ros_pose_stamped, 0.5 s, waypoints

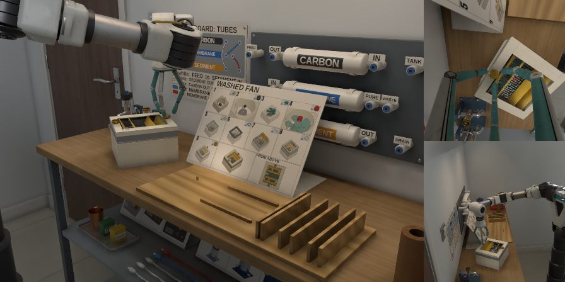R 596 -235 153, 0 0 -100, -71 70 0, 39, tips 0 -26 200, 22 13 199, -22 13 199. Base. Camera -600 -951 513, 86 39 -32, 41 -91 -1
pose: {position: {x: 0.5964, y: -0.2350, z: 0.1534}, orientation: {x: 0.386, y: -0.922, z: 0.000, w: 0.002}}
gripper: {position: 0.0387}
thumb: {thumb_x: 0.0000, thumb_y: -0.0257, thumb_z: 0.1998}
index: {index_x: 0.0224, index_y: 0.0132, index_z: 0.1990}
middle: {middle_x: -0.0219, middle_y: 0.0133, middle_z: 0.1994}
base: {forward: 0.0000, left: 0.0000, turn_left: 0.000}

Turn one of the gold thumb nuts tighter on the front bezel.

pose: {position: {x: 0.5963, y: -0.2351, z: 0.1382}, orientation: {x: 0.386, y: -0.923, z: 0.001, w: 0.001}}
gripper: {position: 0.0386}
thumb: {thumb_x: 0.0000, thumb_y: -0.0257, thumb_z: 0.1999}
index: {index_x: 0.0222, index_y: 0.0132, index_z: 0.1990}
middle: {middle_x: -0.0220, middle_y: 0.0132, middle_z: 0.1994}
